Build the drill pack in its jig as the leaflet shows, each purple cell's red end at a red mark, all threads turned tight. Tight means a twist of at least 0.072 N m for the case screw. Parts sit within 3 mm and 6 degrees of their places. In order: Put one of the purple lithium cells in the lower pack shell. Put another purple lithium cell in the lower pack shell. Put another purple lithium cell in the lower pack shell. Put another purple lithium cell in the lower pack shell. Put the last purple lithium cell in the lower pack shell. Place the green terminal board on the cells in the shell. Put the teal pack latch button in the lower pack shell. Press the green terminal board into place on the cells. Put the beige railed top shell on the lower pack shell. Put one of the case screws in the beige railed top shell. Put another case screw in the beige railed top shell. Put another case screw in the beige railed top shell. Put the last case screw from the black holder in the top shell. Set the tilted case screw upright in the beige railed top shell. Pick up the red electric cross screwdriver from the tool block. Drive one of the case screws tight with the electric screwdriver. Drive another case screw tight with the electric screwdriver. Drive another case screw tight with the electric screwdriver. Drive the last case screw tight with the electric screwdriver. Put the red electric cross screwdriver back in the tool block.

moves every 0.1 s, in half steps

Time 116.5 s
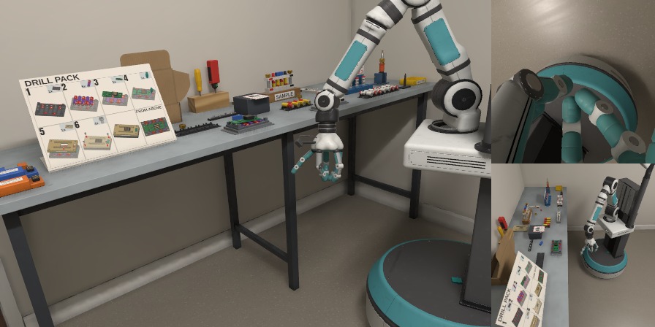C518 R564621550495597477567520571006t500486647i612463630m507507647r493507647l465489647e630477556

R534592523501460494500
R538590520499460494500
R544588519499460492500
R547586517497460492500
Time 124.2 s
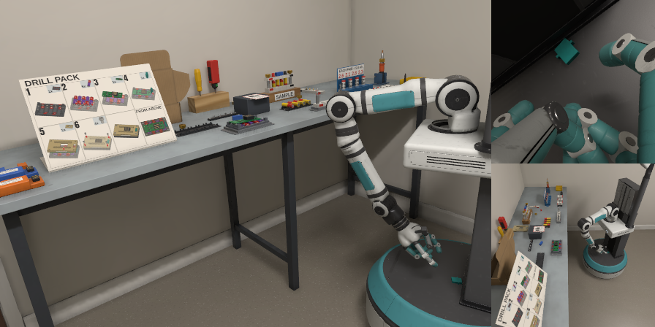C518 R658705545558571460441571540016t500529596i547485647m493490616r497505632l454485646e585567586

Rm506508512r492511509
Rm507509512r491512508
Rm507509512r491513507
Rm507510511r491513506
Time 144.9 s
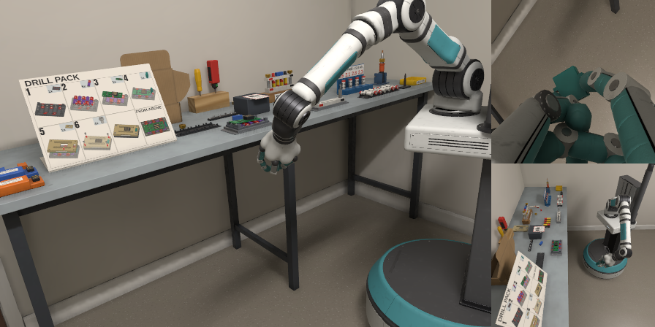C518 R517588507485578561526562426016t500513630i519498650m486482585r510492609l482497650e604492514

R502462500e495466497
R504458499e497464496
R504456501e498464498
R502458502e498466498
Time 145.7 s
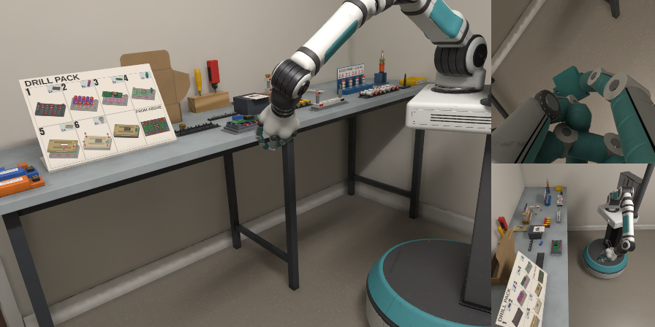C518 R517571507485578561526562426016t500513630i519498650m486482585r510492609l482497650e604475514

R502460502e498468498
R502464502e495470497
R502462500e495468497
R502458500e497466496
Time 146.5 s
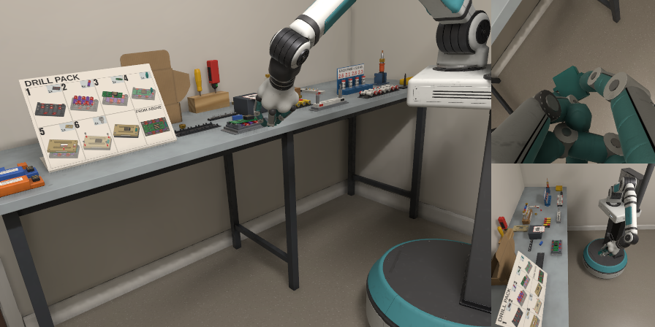C518 R517554507485578561526562426016t500513630i519498650m486482585r510492608l482497650e604458514

R502474502e493474495
R502486502e493486495
hold
hold
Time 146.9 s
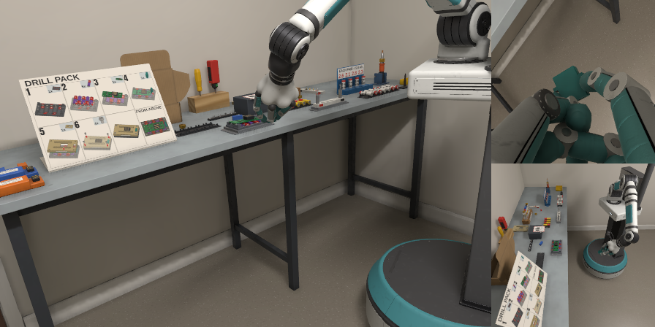C518 R517553507485578561526562426016t500513631i519498650m486482585r510492608l482497650e603454514

hold
hold
hold
B502499500
B507497500
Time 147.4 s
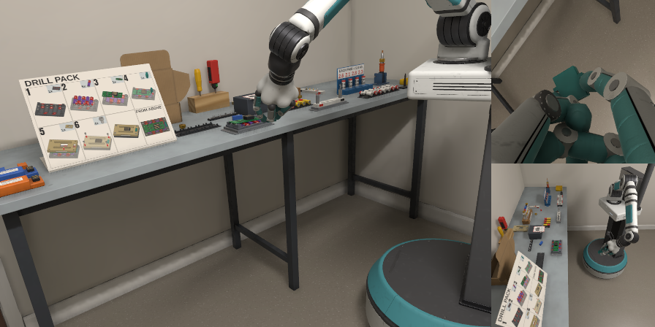C518 R516552507485578561526562426017t500513631i519498650m486482585r510492608l482497650e603454514

R502496502 B515495500
B523492500
B530488500
B537486500
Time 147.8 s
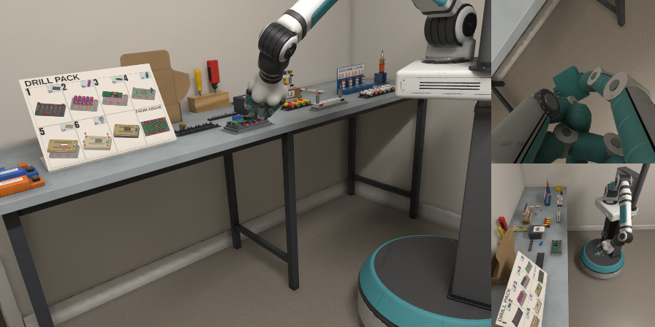C518 R510552517485578561526562426016t500513631i519498650m486482585r510492608l482497650e598454523

B543484500
B547482500
B550481500
B553480499
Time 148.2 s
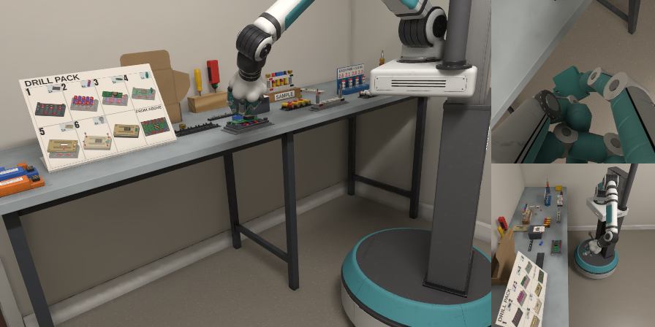C518 R496552536485578561526562426017t500513631i519498650m486482585r510492608l482497650e585454541

B554480499
B553480500
B552481500
B549482500
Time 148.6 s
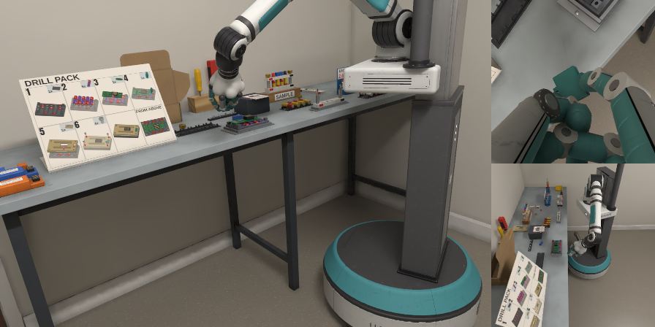C518 R481552557485578561526562426016t500513631i519498650m486482585r510492608l482497650e570454561

B545483500
B540485500
B534487499
B526490499
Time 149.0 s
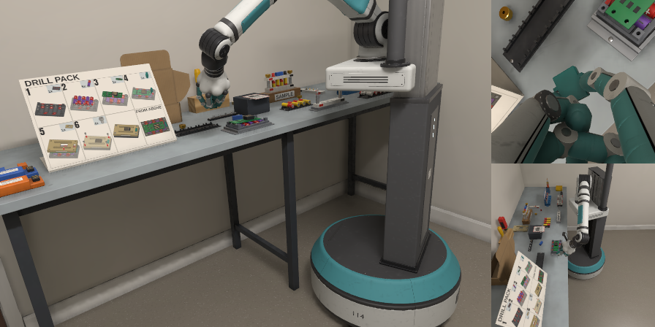C518 R471552572485578561525562426017t500513631i519498650m486482585r510492608l482497650e559454577

B519493500
B511496500
hold
hold
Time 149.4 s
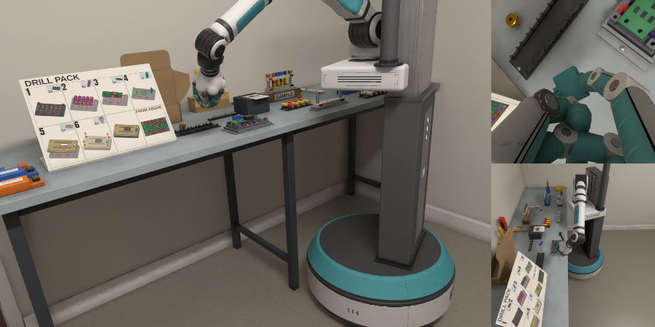C518 R469552575485578561525562426017t500513631i519498650m486482585r510492608l482497650e556454582

R490532500 B500500500
R476568500
R470584501
R472578501
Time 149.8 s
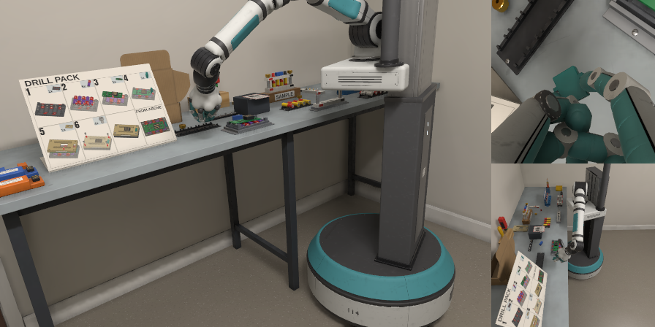C518 R463567574486578561525562426017t500513631i519498650m486482585r510492608l482497650e550464580

R482564501
R492548499
R498534500
R502524500
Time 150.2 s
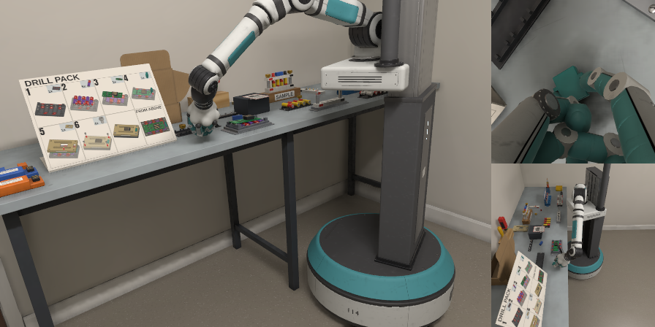C518 R461577574485578561525562426017t500513631i519498650m486482584r510492608l482497650e546473578

R504514501
R502506500
hold
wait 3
R504498501
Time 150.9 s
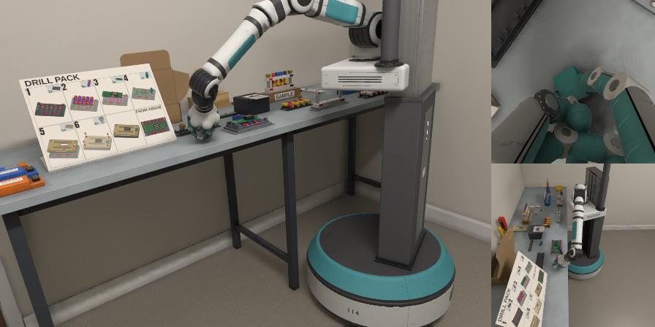C518 R461579574485578561525562426017t500513631i519498650m486482584r510492608l482497650e545475578

hold
R504496501
hold
hold
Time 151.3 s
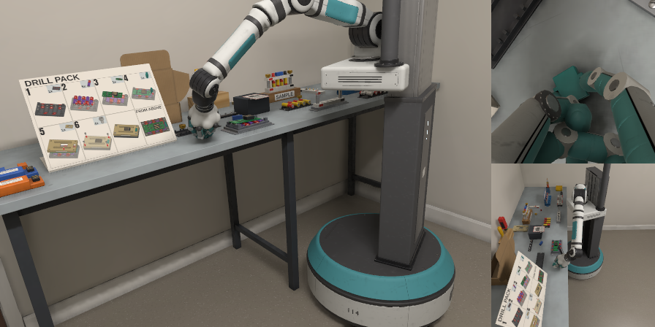C518 R461579574485578561525562426017t500513630i519498650m486482584r510492608l482497650e546474578

hold
Rt500504496i494501497m501500503r500498497l506500497
R502500500
hold
R502498502t500504495m501500503l506500498
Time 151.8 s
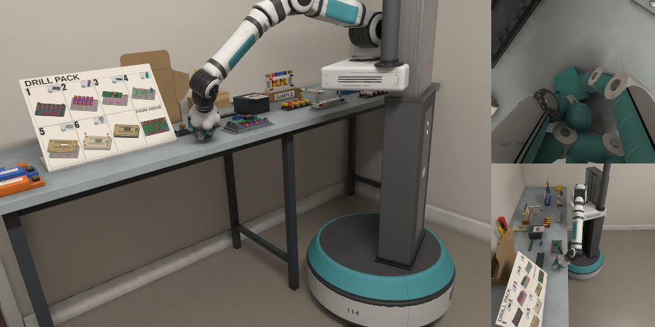C518 R461579574485578561525562426016t500512632i520498650m486482583r510492608l482497649e546475578

Ri493500498
Rt500504497i496500499l504500499
Rt500504497i501500500l499500500
hold
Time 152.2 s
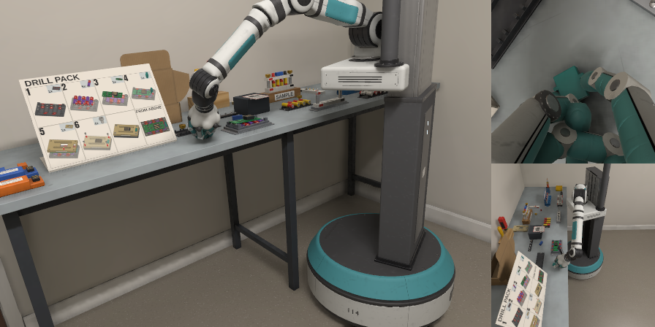C518 R461579574485578561525562426016t500512632i520498650m486482583r510492608l481496650e546475578

Ri502500500r500498497l498500500
Rt500504497
Ri501499500l499499500
Ri501498500
Rt500504496i501497500l499498500
Rl499498500
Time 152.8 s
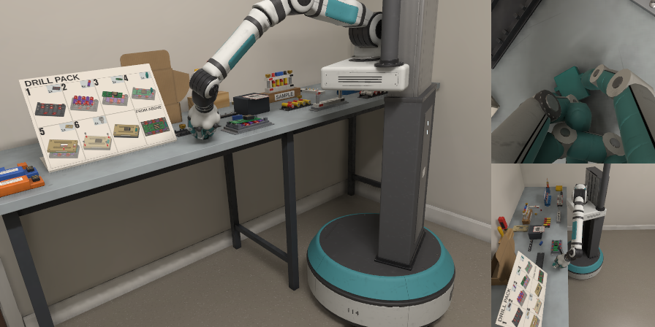C518 R461579574485578561525562426016t500512633i522496650m486482583r510492608l479495650e546475578

Ri501497500l499498500
Ri501497500
Rl499499500
Rl499499500
Ri501499500l499499500
Rt500513484i507497499m502502510r501493488l493497499
R502492500
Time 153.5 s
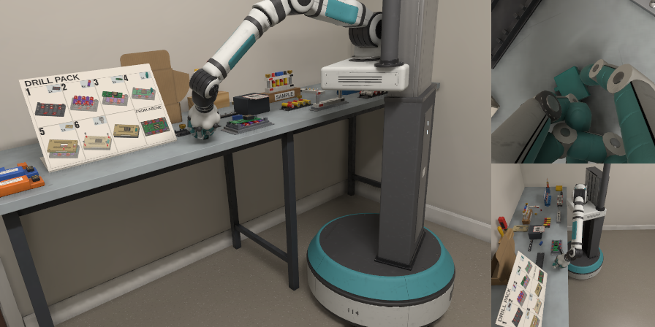C518 R461579574485578561525562426017t500513632i524492650m486482583r510492608l477493650e546475578

R502484500t500513484i506498499r501493488l493498499
R504472501t500512483i501500498r501493488l498499498
R505464503498500500500i498501498l500500498
R501472506487500496500t500513481i498501498
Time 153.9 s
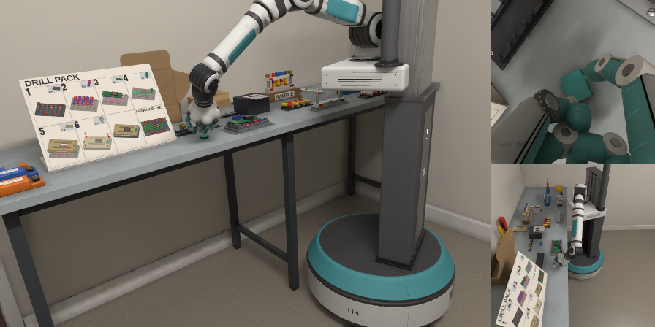C518 R461574575485578560525562426018t500513630i528491648m486481584r511491607l472491647e547471579

R499484508475500494500t500514479
R499490508468502493500r501493488
R499490508466502491500t500513482m502502510
R502492510466500491500
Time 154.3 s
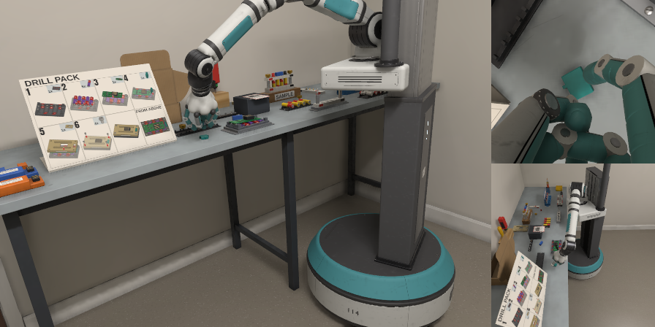C518 R461572576491590542528543414018t500513629i527491647m486481583r511490607l473491647e547464586

R502494510466500491500
R500494510464502492500t500514481
R500494510464502492500t500514480
R500494510466502491500t500514479
